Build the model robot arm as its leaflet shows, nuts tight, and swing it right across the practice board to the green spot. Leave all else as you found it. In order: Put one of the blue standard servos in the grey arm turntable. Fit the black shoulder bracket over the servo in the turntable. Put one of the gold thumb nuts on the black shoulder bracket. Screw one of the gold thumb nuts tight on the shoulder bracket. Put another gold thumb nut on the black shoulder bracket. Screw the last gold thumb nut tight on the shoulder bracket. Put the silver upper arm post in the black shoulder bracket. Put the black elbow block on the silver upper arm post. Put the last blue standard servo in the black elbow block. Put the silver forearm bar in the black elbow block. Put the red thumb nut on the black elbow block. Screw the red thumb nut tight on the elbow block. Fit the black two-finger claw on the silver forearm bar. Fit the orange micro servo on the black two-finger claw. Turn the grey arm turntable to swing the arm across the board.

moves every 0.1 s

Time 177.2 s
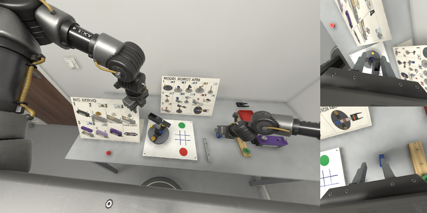C550 R599660333505588547600500490041e647565278 L468608339491597524563487577041e425510326 E505550

R523516492500512500500 L444483513511505511500e477479485
R513514496499507500500 L444484513509505512500e482477483
R505510501 L442484514508505513500e481479483
R500506502 L441485513505505513500e474487485
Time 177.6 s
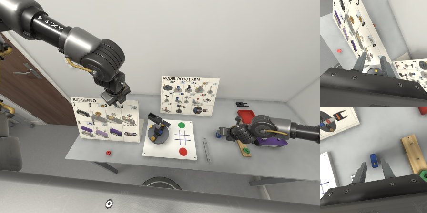C550 R603665332509589546598500481041e647568277 L447602344479591536570488571041e415501319 E505550

R499503501 L442486511502505512500e466494485
R499501501 L444487510500504509500e460498483
L446488510499504507500e456501481
L454491509499503505500e460503482
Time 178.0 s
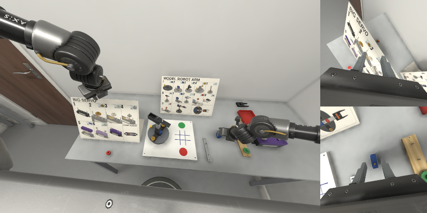C550 R603666333509589545598500482041e647569277 L424596348469587539576498566041e398500312 E505550

L465494506
L482496504
L495498501
L501499500500500501500
